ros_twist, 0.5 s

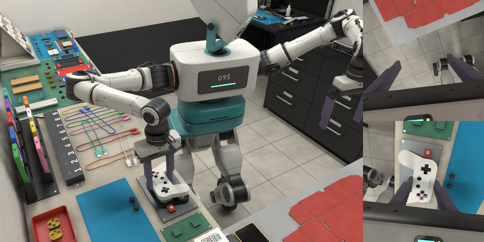R 420 -317 67, 0 0 -100, 22 -97 0, 57. L 429 313 176, 0 0 -100, 0 -100 0, 128. Base. Camera 1082 -444 766, -78 23 -57, 28 96 0

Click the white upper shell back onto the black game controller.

right_twist: {linear: {x: 0.000, y: -0.001, z: -0.025}, angular: {x: 0.00, y: 0.00, z: 0.00}}
right_gripper: {position: 0.047}
left_twist: {linear: {x: 0.000, y: 0.000, z: 0.000}, angular: {x: 0.00, y: 0.00, z: 0.00}}
left_gripper: {position: 0.128}
cmd_vel: {linear: {x: 0.000, y: 0.000}, angular: {z: 0.000}}
